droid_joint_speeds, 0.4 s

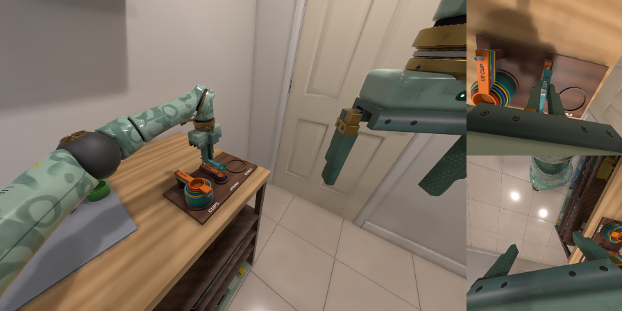R joints 145 39 -90 112 -95 127 -148, 384 -150 278, 0 0 -100, 0 100 0, 110. L joints 104 19 -79 55 -140 124 55, 657 177 87, 0 0 -100, 89 -45 0, 14. Torso joints 220. Base. Camera 207 14 413, 82 13 -55, 15 -99 0

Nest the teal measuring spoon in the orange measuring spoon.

[0.00, 0.00, 0.00, 0.00, 0.00, 0.00, 0.00, 0.00, -0.03, 0.02, 0.00, -0.03, 0.00, -0.04, -0.03, 1.00, 0.000, 0.000, 0.000, 0.000]
